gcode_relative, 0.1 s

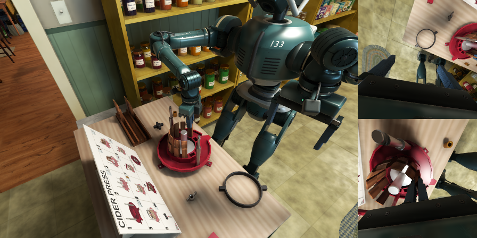R 418 -80 901, 0 0 -100, -94 -34 0, 6. L 400 269 1096, -1 0 -100, 0 -100 0, 110. Base. Camera 828 327 1438, -49 -57 -66, -74 67 -4

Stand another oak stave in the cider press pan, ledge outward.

T1 G91 G1 X0.0 Y0.0 Z0.0 A0.0 B0.0 C0.0 S25.2
